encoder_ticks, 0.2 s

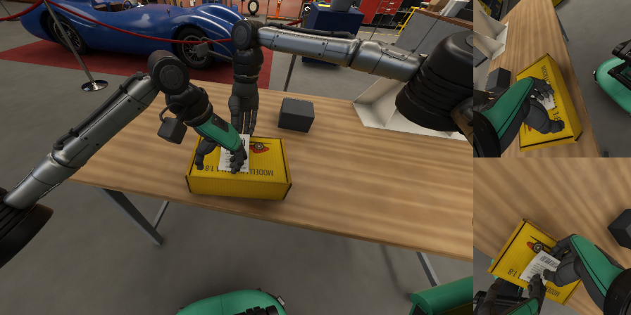R joints 113 30 -99 77 108 -93 63, 525 -94 903, -70 21 -69, 66 -20 -73, 26, tips 15 27 124, 21 67 125, 4 67 125, -13 68 122, -27 70 110. L joints 73 19 -54 104 76 -95 -22, 437 -36 886, 2 20 -98, 8 98 20, 64, tips 15 -8 125, 21 -87 125, 4 -86 125, -12 -86 122, -27 -86 110. Torso joints 166. Base. Head -11 35. Camera 182 -17 1204, 65 -16 -75, -19 -98 5
3338,2392,918,2922,3279,994,2760,26,15,27,124,21,67,125,4,67,125,-13,68,122,-27,70,110,2884,2261,1433,3230,2913,964,1799,64,15,-8,125,21,-87,125,4,-86,125,-12,-86,122,-27,-86,110,166,0,0,2048,1917,2452

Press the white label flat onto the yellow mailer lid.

3335,2383,920,2896,3278,990,2744,26,15,26,124,21,68,125,4,67,125,-13,67,122,-27,70,110,2884,2259,1426,3226,2909,960,1798,68,15,-8,125,21,-92,125,4,-89,126,-12,-86,122,-28,-89,109,165,0,0,2048,1917,2452
